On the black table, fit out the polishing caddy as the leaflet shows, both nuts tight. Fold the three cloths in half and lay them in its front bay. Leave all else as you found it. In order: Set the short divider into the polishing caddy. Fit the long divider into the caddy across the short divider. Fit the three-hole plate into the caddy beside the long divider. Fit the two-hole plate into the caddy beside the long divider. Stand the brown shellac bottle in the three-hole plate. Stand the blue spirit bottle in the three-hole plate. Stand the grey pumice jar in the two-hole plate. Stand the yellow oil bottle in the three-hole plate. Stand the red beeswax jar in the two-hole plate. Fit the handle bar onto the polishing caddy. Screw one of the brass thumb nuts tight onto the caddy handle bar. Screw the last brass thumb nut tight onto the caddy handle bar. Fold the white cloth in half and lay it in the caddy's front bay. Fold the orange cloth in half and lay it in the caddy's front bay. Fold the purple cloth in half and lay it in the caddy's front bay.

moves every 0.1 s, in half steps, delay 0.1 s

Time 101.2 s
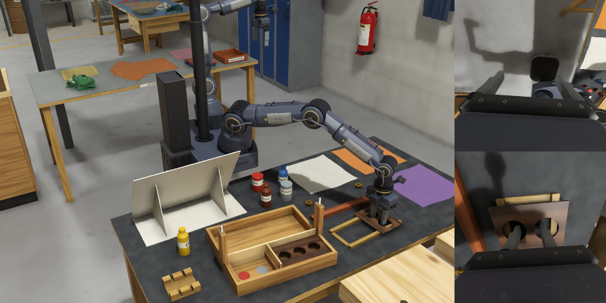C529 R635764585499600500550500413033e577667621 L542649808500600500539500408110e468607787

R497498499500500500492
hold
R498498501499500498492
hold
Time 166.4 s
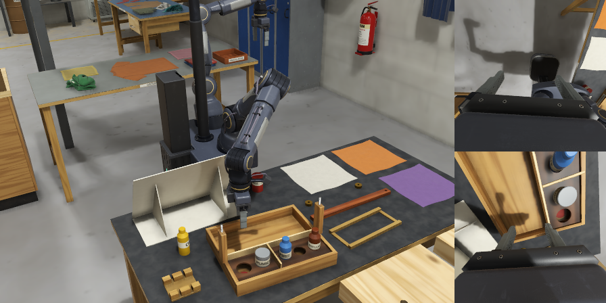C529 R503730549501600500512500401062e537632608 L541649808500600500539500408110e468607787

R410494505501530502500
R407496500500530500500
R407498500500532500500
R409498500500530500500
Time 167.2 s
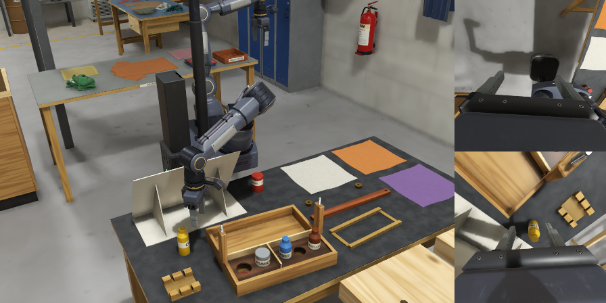C529 R465730551500600500469500405062e521642595 L541649808500600500539500408110e468608787

R450522506500506500500
R459520506498504501500
R468514505498504501500
R479508503
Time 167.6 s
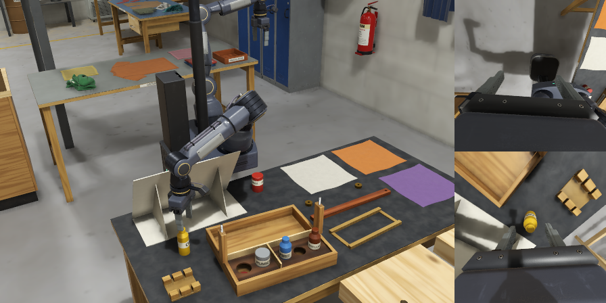C529 R455735552500600500465500406062e515646592 L541649808500600500539500408110e468608787

R488504503500502500500
R494502501
hold
hold
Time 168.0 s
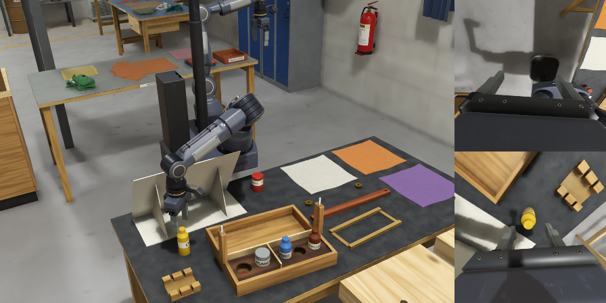C529 R453736552500600500464500407062e514647591 L541649808500600500539500408110e468608787

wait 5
R501500502
hold
hold
hold
R499502503
R499506503
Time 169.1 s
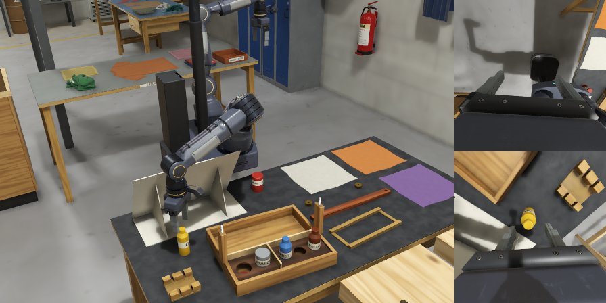C529 R453736552500600500464500407062e514647591 L541649808500600500539500408110e468608787

R500514504
R500522504
R501532506
R501540506
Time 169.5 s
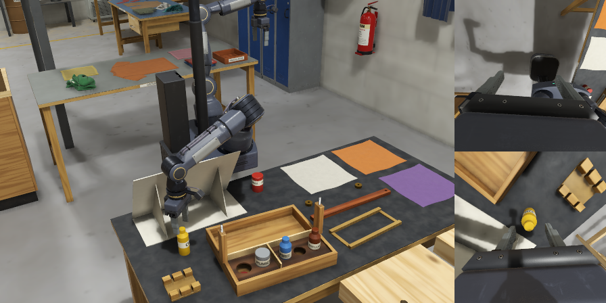C529 R453739553500600500464500407062e514648590 L541649808500600500539500408110e468608787

R500542504
R499540503
R498534501
R500528500e501522490
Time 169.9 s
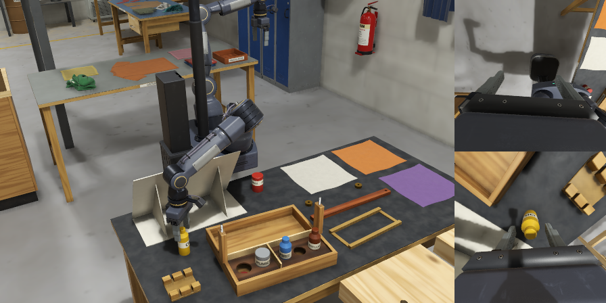C529 R453749554500600500464500407062e512653588 L541649808500600500539500408110e468608787

R500518500
R500510500
R498504501
R499502503
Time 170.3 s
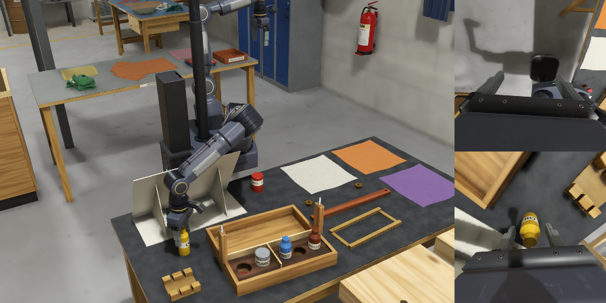C529 R453752553500600500464500407062e512656587 L541649808500600500539500408110e468607787

hold
hold
hold
R500498500500500500497
hold
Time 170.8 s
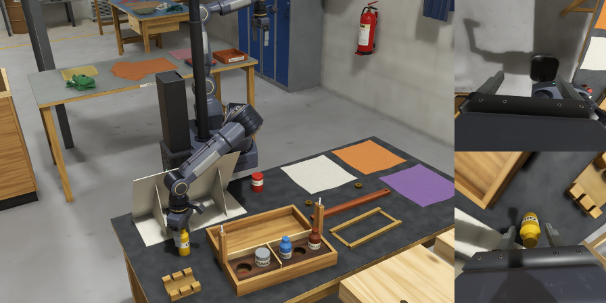C529 R453753553500600500464500407062e513656587 L541649808500600500539500408110e468607787

hold
R499498503500500500497
R499498503500500500497
R498498501500500500497
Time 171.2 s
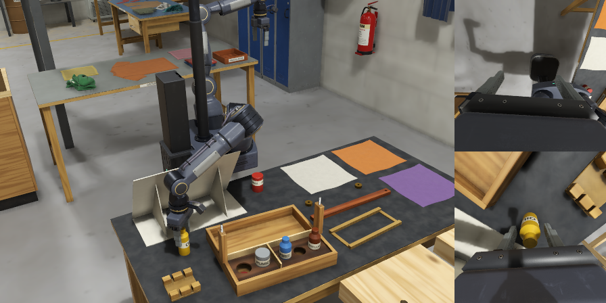C529 R453752554500600500464500407056e513656587 L541649808500600500539500408110e468607787

R498500501500500500497
R499500503500500500497
R501500502500500500497
R500498500500500500497
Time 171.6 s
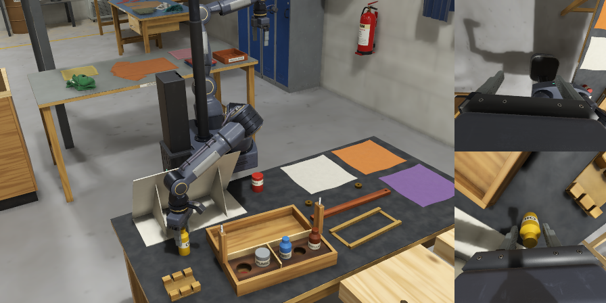C529 R453753554500600500464500407050e512656587 L541649808500600500539500408110e468607787

R500498500500500500497
R499498503500500500497
R499498503500500500497
R498498501500500500497
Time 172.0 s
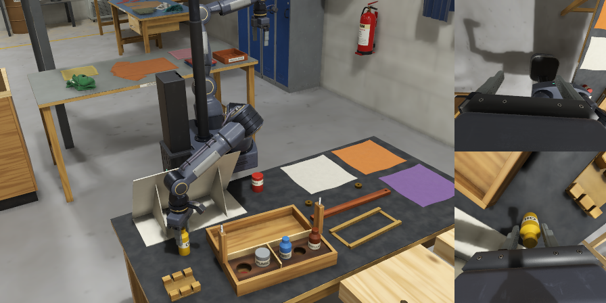C529 R453753554500600500464500407044e513656587 L541649808500600500539500408110e468607787

R500500500500500500497
R500500500500500500497
R501498502500500500497
hold
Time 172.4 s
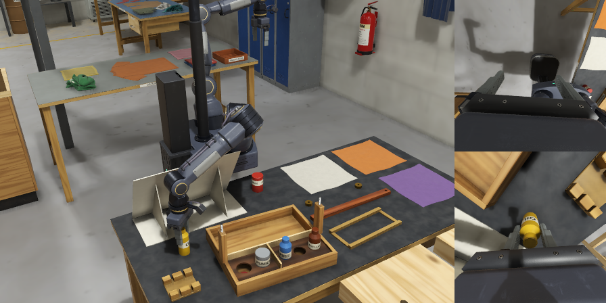C529 R453753553500600500464500407040e513656587 L541649808500600500539500408110e468607787

R498498501500500500497
R498498501500500500497
R499498503500500500497
R501498502500500500497
R500498500500500500497
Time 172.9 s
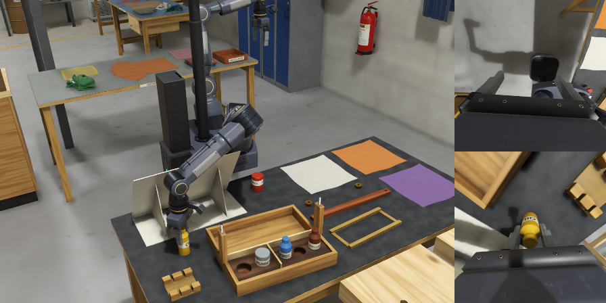C529 R453753554500600500464500407039e513656587 L541649808500600500539500408110e468607787

R500498500500500500497
hold
R499496503498500501497
R499490503
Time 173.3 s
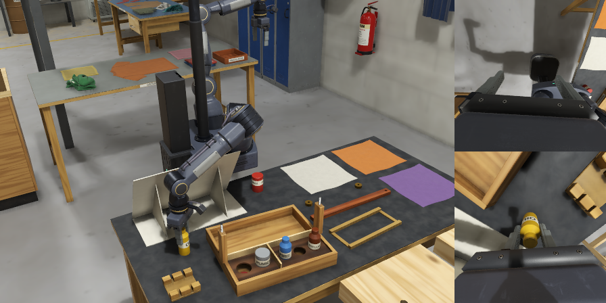C529 R453753553500600500464500407039e513656587 L541649808500600500539500408110e468607787

R498482501
R500472500
R500460500
R499446503
